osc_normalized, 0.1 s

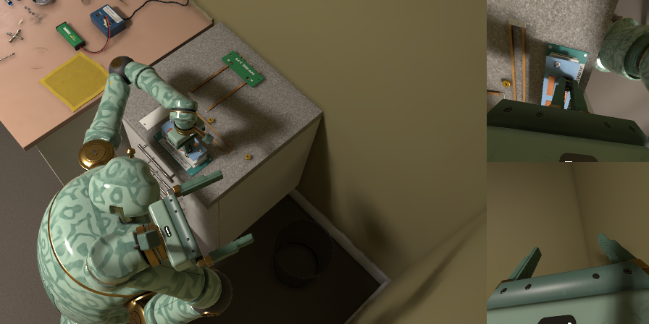R 349 -235 745, 99 3 10, 3 -100 -2, 110. L 415 246 81, -1 -4 -100, -95 -32 3, 11. Base. Camera 223 -506 1508, 21 40 -89, 92 -40 4

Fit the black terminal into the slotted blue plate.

[0.000, 0.000, 0.000, 0.000, 0.000, 0.000, -1.00, -0.002, 0.001, -0.006, -0.011, 0.006, 0.001, 0.86, 0.000, 0.000, 0.000]
